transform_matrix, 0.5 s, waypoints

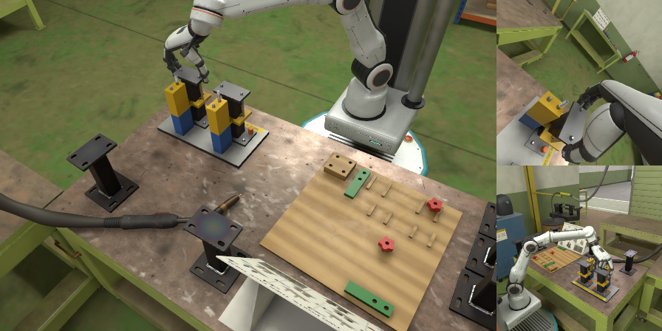R 502 -474 210, -17 0 -99, -1 -100 1, 102, tips 21 5 176, 34 128 178, 9 128 178, -14 61 79, -31 60 72. Base. Camera 1283 312 981, -53 -39 -76, -54 84 -5
matrix: 0.986 -0.009 -0.166 0.502 -0.009 -1.000 -0.004 -0.474 -0.166 0.005 -0.986 0.210; gripper: 0.102; thumb: 0.021 0.005 0.176; index: 0.034 0.128 0.178; middle: 0.009 0.128 0.178; ring: -0.014 0.061 0.079; little: -0.031 0.060 0.072
base: 0.000 0.000 0.000

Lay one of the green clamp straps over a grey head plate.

matrix: 0.986 -0.008 -0.166 0.502 -0.009 -1.000 -0.006 -0.474 -0.166 0.007 -0.986 0.209; gripper: 0.118; thumb: 0.021 -0.003 0.176; index: 0.034 0.135 0.178; middle: 0.009 0.136 0.178; ring: -0.014 0.058 0.087; little: -0.031 0.057 0.078
